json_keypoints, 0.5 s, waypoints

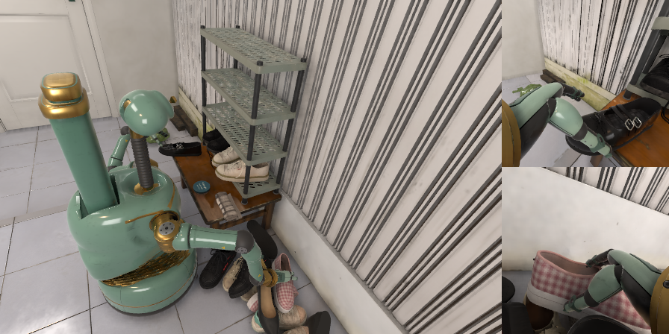R 481 -320 125, 40 37 -84, 81 -57 14, 68, tips 12 -1 105, 18 78 107, 2 81 106. L 217 514 352, 70 -33 -64, -42 -91 0, 81, tips 12 13 102, 18 -92 103, 4 -93 104. Camera -4 -727 1150, 42 66 -62, 88 -47 9
{"right": {"points": [432.4, -364.0, 225.9, 445.0, -294.8, 119.2, 516.0, -344.7, 131.2], "thumb": [12.3, -0.9, 105.2], "index": [17.8, 77.9, 106.5], "middle": [2.0, 80.8, 105.6]}, "left": {"points": [133.5, 553.4, 428.4, 196.1, 468.4, 352.3, 238.7, 559.6, 352.0], "thumb": [12.2, 13.1, 102.3], "index": [17.7, -92.3, 102.9], "middle": [3.7, -93.0, 104.0]}}

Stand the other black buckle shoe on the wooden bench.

{"right": {"points": [462.1, -378.6, 234.8, 454.2, -301.5, 136.3, 508.2, -348.0, 122.4], "thumb": [15.7, 45.1, 97.6], "index": [16.7, 53.5, 106.3], "middle": [3.3, 62.2, 103.6]}, "left": {"points": [133.7, 553.6, 428.1, 196.4, 468.7, 352.0, 238.9, 559.9, 351.8], "thumb": [12.3, 12.9, 102.3], "index": [18.1, -92.5, 102.5], "middle": [3.6, -93.5, 103.5]}}
